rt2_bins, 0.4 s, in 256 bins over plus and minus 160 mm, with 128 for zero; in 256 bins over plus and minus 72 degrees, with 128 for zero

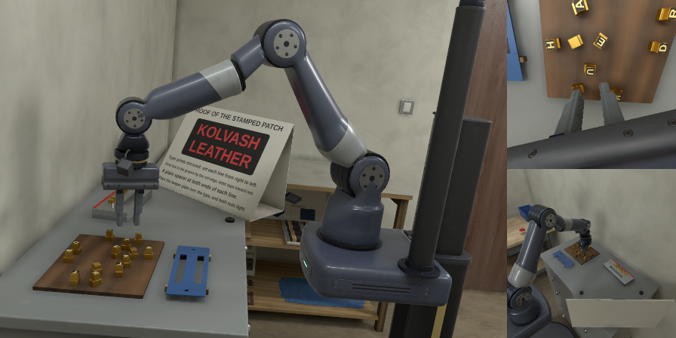R 588 140 1019, 1 0 -100, 93 37 1, 24. Base. Camera 377 1059 1379, -5 -97 -23, -99 2 11

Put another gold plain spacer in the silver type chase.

0 109 169 117 128 128 139 199 128 128 128
